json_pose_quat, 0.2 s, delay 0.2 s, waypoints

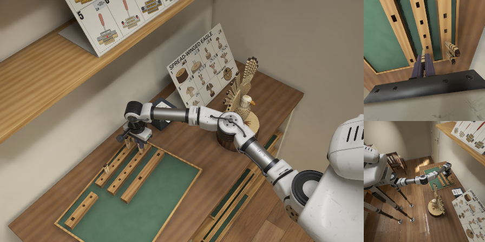R 921 49 966, 2 -2 -100, 100 10 2, 6. Base. Camera 235 636 2209, 39 -50 -78, -80 -60 -1
{"arm": {"position": [0.921, 0.049, 0.966], "rotation": [0.014, 0.672, 0.741, -0.001], "gripper": 0.006}, "base": [0.000, 0.000, 0.000]}

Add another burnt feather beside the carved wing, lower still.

{"arm": {"position": [0.815, 0.056, 1.006], "rotation": [0.029, 0.683, 0.729, 0.025], "gripper": 0.000}}
